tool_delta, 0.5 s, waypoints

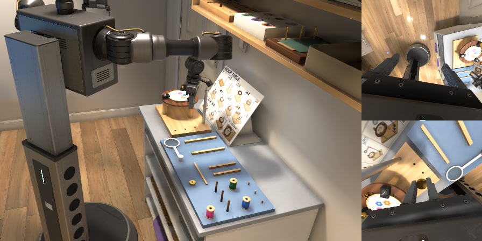R 90 756 1471, 0 100 0, -20 0 -98, 25. L -412 432 1726, 0 100 0, 99 0 -13, 110. Base. Camera 930, 2 50 87, 100 -5 0

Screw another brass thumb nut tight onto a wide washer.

R483389479500500482476 L500500499 B500500500
